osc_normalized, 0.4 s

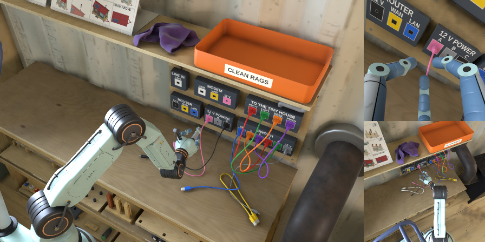R 630 -165 144, 98 15 -15, 15 -99 -2, 30, tips 0 -23 147, 20 12 147, -20 12 147. Base. Camera -348 -690 1298, 61 37 -70, 51 -86 0

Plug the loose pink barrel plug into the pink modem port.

[-0.187, 0.136, -0.091, -0.375, 0.124, 0.432, 0.58, 0.000, 0.000, 0.000, 0.000, 0.000, 0.000, 0.000, 0.000, 0.000, 0.000, 0.000, 0.000]
